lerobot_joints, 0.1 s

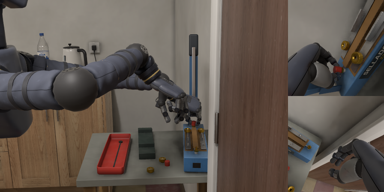R joints 98 42 -88 104 -118 86 -104, 589 -179 203, 0 0 -100, 97 -24 0, 11, tips 15 34 125, 23 59 125, 7 60 126, -10 40 66, -21 39 60. L joints 73 19 -74 68 35 -63 17, 739 117 81, 25 37 -90, -88 47 -5, 1, tips 11 -37 123, 16 -61 125, 7 -45 63, -10 -43 56, -22 -41 51. Torso joints 677. Base. Camera 375 -1163 525, 13 96 -24, 99 -14 -2
{"right_j1.pos": 98.3, "right_j2.pos": 42.2, "right_j3.pos": -88.5, "right_j4.pos": 104.1, "right_j5.pos": -118.1, "right_j6.pos": 85.9, "right_j7.pos": -104.5, "right_grip.pos": 12, "right_thumb_x.pos": 14.9, "right_thumb_y.pos": 33.7, "right_thumb_z.pos": 124.6, "right_index_x.pos": 23.5, "right_index_y.pos": 59.4, "right_index_z.pos": 125.1, "right_middle_x.pos": 6.6, "right_middle_y.pos": 60.5, "right_middle_z.pos": 125.6, "right_ring_x.pos": -9.7, "right_ring_y.pos": 40.5, "right_ring_z.pos": 66.1, "right_little_x.pos": -21.0, "right_little_y.pos": 39.1, "right_little_z.pos": 59.5, "left_j1.pos": 73.5, "left_j2.pos": 19.1, "left_j3.pos": -73.6, "left_j4.pos": 67.5, "left_j5.pos": 35.4, "left_j6.pos": -62.9, "left_j7.pos": 16.7, "left_grip.pos": 1, "left_thumb_x.pos": 11.3, "left_thumb_y.pos": -36.6, "left_thumb_z.pos": 122.6, "left_index_x.pos": 15.6, "left_index_y.pos": -60.6, "left_index_z.pos": 124.9, "left_middle_x.pos": 6.7, "left_middle_y.pos": -45.2, "left_middle_z.pos": 63.2, "left_ring_x.pos": -9.7, "left_ring_y.pos": -42.7, "left_ring_z.pos": 55.9, "left_little_x.pos": -21.5, "left_little_y.pos": -41.3, "left_little_z.pos": 50.7, "t1.pos": 677.4, "forward.pos": 0.0, "left.pos": 0.0, "turn_left.pos": 0.0}

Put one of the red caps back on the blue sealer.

{"right_j1.pos": 98.2, "right_j2.pos": 42.0, "right_j3.pos": -88.5, "right_j4.pos": 103.7, "right_j5.pos": -118.0, "right_j6.pos": 85.9, "right_j7.pos": -104.7, "right_grip.pos": 11, "right_thumb_x.pos": 14.9, "right_thumb_y.pos": 33.5, "right_thumb_z.pos": 124.6, "right_index_x.pos": 23.5, "right_index_y.pos": 58.8, "right_index_z.pos": 125.0, "right_middle_x.pos": 6.6, "right_middle_y.pos": 60.6, "right_middle_z.pos": 125.6, "right_ring_x.pos": -9.7, "right_ring_y.pos": 40.6, "right_ring_z.pos": 65.5, "right_little_x.pos": -20.8, "right_little_y.pos": 39.0, "right_little_z.pos": 59.5, "left_j1.pos": 73.4, "left_j2.pos": 18.9, "left_j3.pos": -73.7, "left_j4.pos": 66.6, "left_j5.pos": 35.9, "left_j6.pos": -62.9, "left_j7.pos": 16.2, "left_grip.pos": 0, "left_thumb_x.pos": 22.5, "left_thumb_y.pos": -73.6, "left_thumb_z.pos": 101.7, "left_index_x.pos": 25.6, "left_index_y.pos": -19.6, "left_index_z.pos": 98.9, "left_middle_x.pos": 6.6, "left_middle_y.pos": -45.1, "left_middle_z.pos": 63.5, "left_ring_x.pos": -9.8, "left_ring_y.pos": -42.8, "left_ring_z.pos": 55.8, "left_little_x.pos": -21.3, "left_little_y.pos": -40.9, "left_little_z.pos": 50.9, "t1.pos": 676.9, "forward.pos": 0.1, "left.pos": 0.0, "turn_left.pos": 0.0}
